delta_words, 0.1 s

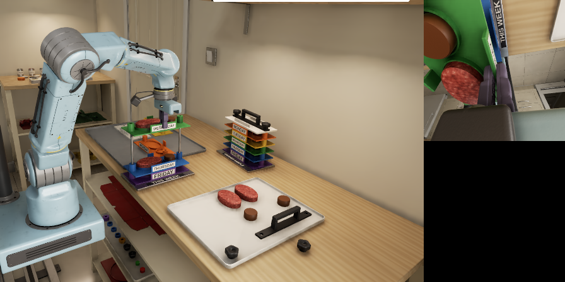R -141 337 1012, 1 100 -1, 62 -1 -79, 3. Base. Camera 546, 2 36 93, 100 -6 0

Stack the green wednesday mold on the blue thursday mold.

R down 3 tipaway 0 close 3
